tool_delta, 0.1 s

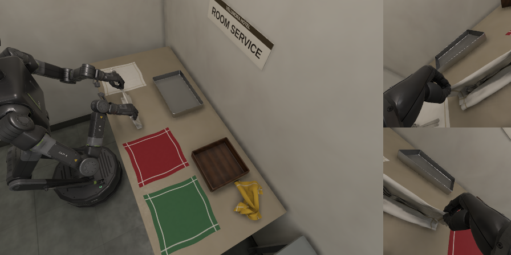R -284 962 726, 18 98 10, 87 -20 44, 0, tips 17 49 120, 22 59 126, 4 53 124, -12 50 122, -27 52 109. L -395 948 937, 19 98 9, -87 21 -44, 0, tips 16 -49 121, 17 -58 126, 4 -53 124, -13 -49 122, -27 -51 110. Base. Camera 1875, 7 82 56, 100 -8 0

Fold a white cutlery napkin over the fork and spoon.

R500473499493500500501t502520489i498481492m500495497r500500500l500500500 L499533497508500500500t503480489i502520492m501506497r500500500l500500500 B500500500
